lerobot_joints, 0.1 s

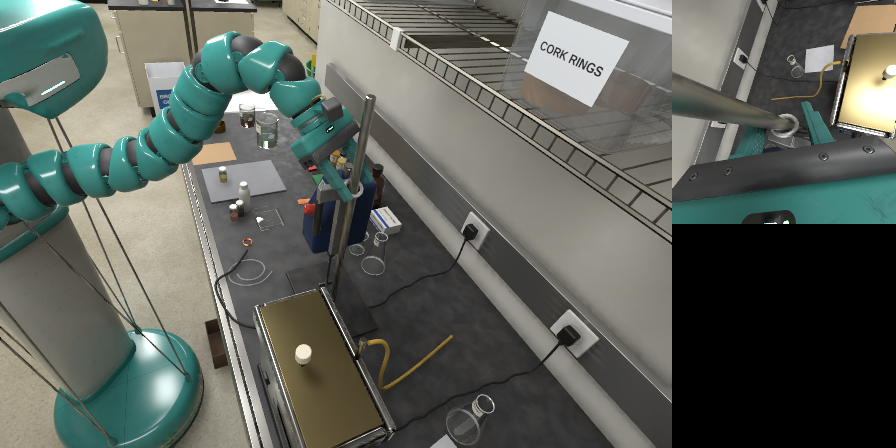R joints -66 33 18 13 -31 -36 30, 748 134 1402, 71 -7 -70, -31 -93 -21, 47. Torso joints 761. Camera 857 -380 1785, -19 71 -68, 93 36 12
{"j1.pos": -66.2, "j2.pos": 33.5, "j3.pos": 17.9, "j4.pos": 13.2, "j5.pos": -31.5, "j6.pos": -35.8, "j7.pos": 30.2, "grip.pos": 43, "t1.pos": 760.6}

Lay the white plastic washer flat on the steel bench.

{"j1.pos": -69.2, "j2.pos": 32.9, "j3.pos": 20.5, "j4.pos": 13.7, "j5.pos": -28.0, "j6.pos": -35.8, "j7.pos": 32.1, "grip.pos": 43, "t1.pos": 771.9}
